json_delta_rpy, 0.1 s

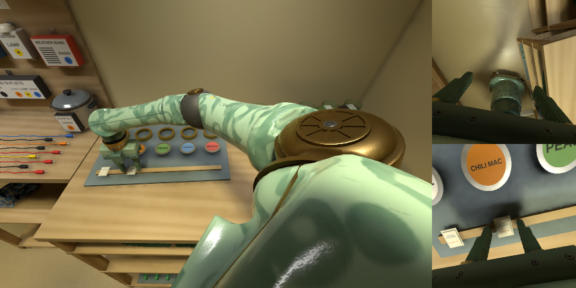R 572 -282 36, -1 -1 -100, -83 -55 1, 46. L 570 149 186, -3 0 -100, 0 -100 0, 110. Base. Head -59 45. Camera 88 -70 581, 36 -61 -70, -86 -51 0

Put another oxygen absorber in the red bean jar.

{"right": {"position": {"x": -0.3, "y": 0.2, "z": -0.8}}}
